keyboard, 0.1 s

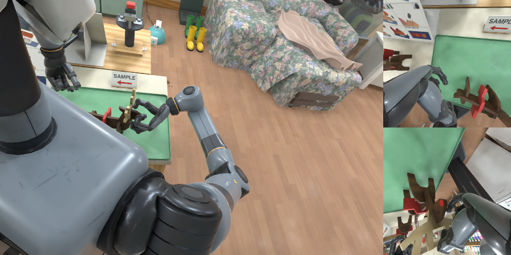R -57 663 549, -100 0 10, -7 72 -69, 26, tips 17 17 107, 27 76 109, 6 43 75, -13 40 67. L -262 666 615, 57 67 -47, 58 -73 -35, 26, tips 17 -17 108, 27 -76 109, 6 -43 75, -13 -40 67. Base. Camera 872, 19 77 61, 97 -24 0

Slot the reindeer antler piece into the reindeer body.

R> d11 r7 s4 x1
